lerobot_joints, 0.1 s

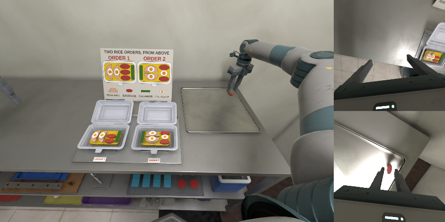R joints 98 56 -110 51 -78 82 -5, 665 -653 860, 0 0 -100, -3 -100 0, 37. L joints 112 52 -98 81 102 -102 29, 646 427 1053, 0 0 -100, 0 -100 0, 128. Torso joints 618. Base. Head -19 44. Camera 134 -27 1347, 68 -23 -69, -32 -95 0
{"right_j1.pos": 98.1, "right_j2.pos": 56.2, "right_j3.pos": -110.4, "right_j4.pos": 50.6, "right_j5.pos": -77.9, "right_j6.pos": 82.2, "right_j7.pos": -5.3, "right_grip.pos": 29, "left_j1.pos": 112.2, "left_j2.pos": 52.2, "left_j3.pos": -97.6, "left_j4.pos": 80.9, "left_j5.pos": 101.8, "left_j6.pos": -101.9, "left_j7.pos": 29.1, "left_grip.pos": 100, "t1.pos": 617.8, "forward.pos": 0.0, "left.pos": 0.0, "turn_left.pos": 0.0, "pan.pos": -18.9, "tilt.pos": 43.6}

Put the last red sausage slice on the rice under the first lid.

{"right_j1.pos": 97.5, "right_j2.pos": 56.3, "right_j3.pos": -110.2, "right_j4.pos": 50.3, "right_j5.pos": -77.4, "right_j6.pos": 81.8, "right_j7.pos": -6.2, "right_grip.pos": 22, "left_j1.pos": 112.2, "left_j2.pos": 52.2, "left_j3.pos": -97.6, "left_j4.pos": 80.9, "left_j5.pos": 101.8, "left_j6.pos": -101.9, "left_j7.pos": 29.1, "left_grip.pos": 100, "t1.pos": 617.8, "forward.pos": 0.0, "left.pos": 0.0, "turn_left.pos": 0.0, "pan.pos": -18.9, "tilt.pos": 43.6}
